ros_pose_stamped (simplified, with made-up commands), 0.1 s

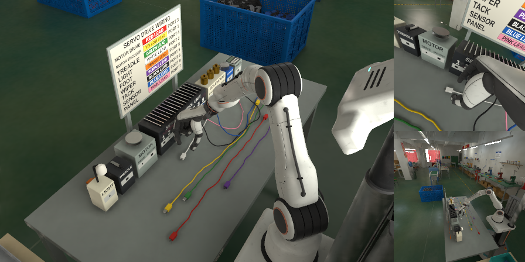R 603 -246 64, -2 26 -96, 100 2 -2, 26, tips 21 34 176, 21 99 178, 9 62 105, -14 57 94, -31 56 84. Base. Camera -9 609 1095, 40 -62 -67, -84 -54 -1
pose: {position: {x: 0.6033, y: -0.2459, z: 0.0638}, orientation: {x: -0.696, y: -0.706, z: -0.088, w: 0.100}}
gripper: {position: 0.0256}
thumb: {thumb_x: 0.0208, thumb_y: 0.0336, thumb_z: 0.1763}
index: {index_x: 0.0215, index_y: 0.0995, index_z: 0.1783}
middle: {middle_x: 0.0087, middle_y: 0.0615, middle_z: 0.1052}
ring: {ring_x: -0.0142, ring_y: 0.0571, ring_z: 0.0938}
little: {little_x: -0.0307, little_y: 0.0559, little_z: 0.0842}
base: {forward: 0.0000, left: 0.0000, turn_left: 0.000}

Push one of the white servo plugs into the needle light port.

pose: {position: {x: 0.6039, y: -0.2379, z: 0.0529}, orientation: {x: -0.661, y: -0.739, z: -0.083, w: 0.105}}
gripper: {position: 0.0202}
thumb: {thumb_x: 0.0218, thumb_y: 0.0376, thumb_z: 0.1773}
index: {index_x: 0.0215, index_y: 0.0935, index_z: 0.1783}
middle: {middle_x: 0.0086, middle_y: 0.0619, middle_z: 0.1055}
ring: {ring_x: -0.0142, ring_y: 0.0570, ring_z: 0.0938}
little: {little_x: -0.0305, little_y: 0.0559, little_z: 0.0842}
